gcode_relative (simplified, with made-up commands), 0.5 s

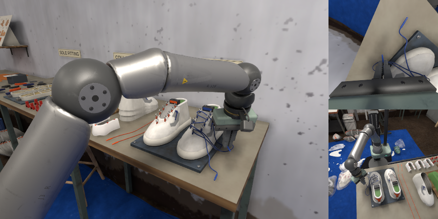R 624 -213 55, 22 14 -96, -60 80 -2, 3. Base. Camera 69 -349 374, 77 52 -36, 56 -83 0

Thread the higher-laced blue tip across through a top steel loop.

G91 G1 X25.4 Y50.6 Z74.0 A8.4 B-12.5 C-30.1 S0.0
